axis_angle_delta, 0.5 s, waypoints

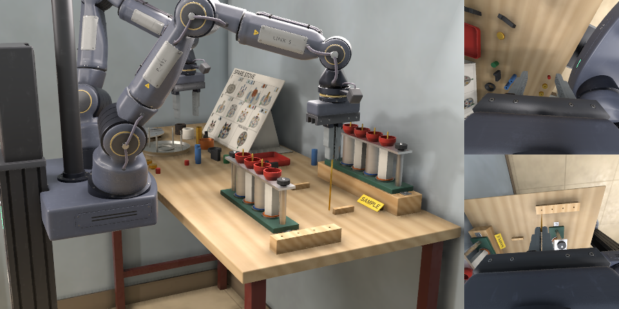R 461 -507 210, 1 0 -100, -100 0 -1, 2. L 331 87 207, 0 0 -100, -96 -27 0, 57. Base. Camera -265 -1573 549, 40 88 -26, 91 -41 0

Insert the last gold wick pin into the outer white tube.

right position: -2.6 6.8 9.1; rotation: 0.30 0.95 0.01 0.6; gripper: 0.0
left position: 0.0 0.1 0.0; rotation: -0.99 -0.13 0.02 0.1
base: 0.0 0.0 0.0
